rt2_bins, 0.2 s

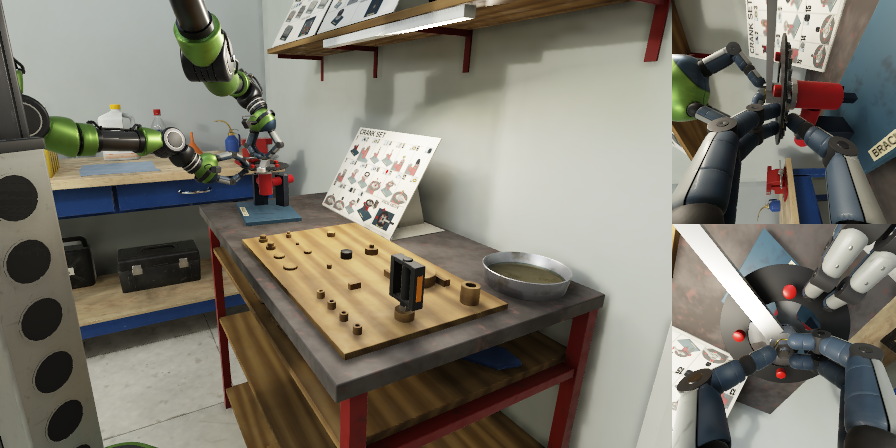R 670 -93 1028, 0 -2 -100, 11 99 -2, 11, tips 0 -16 128, 12 12 130, -12 12 130. L 624 -44 1005, 80 -59 -9, -7 5 -100, 4, tips 0 10 145, 12 -11 146, -12 -11 146. Base. Camera -504 -705 1223, 91 29 -30, 31 -95 1

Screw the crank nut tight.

0 128 128 129 129 129 135 226 128 127 128 128 129 128 128 130 128 128 128 128 128 128 128 255 128 128 128 128 128 128 128 128 128 128 128 128
